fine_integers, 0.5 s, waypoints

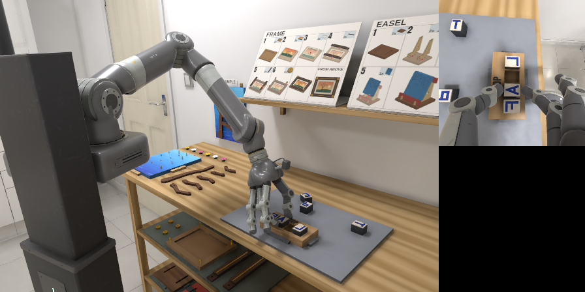R 309 -430 61, -20 -45 -87, -94 34 4, 36, tips 0 -30 175, 30 95 176, 0 30 178, -30 96 176. Camera -496 -721 555, 82 50 -30, 50 -86 -6
30949,-43047,6060,15487,-21873,3598,3622,0,-2967,17545,3034,9451,17649,0,2985,17784,-3034,9577,17624

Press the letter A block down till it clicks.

28855,-42141,8444,15489,-21864,3585,4811,0,-3630,17538,3034,12153,15986,0,3529,17708,-3034,12280,15847
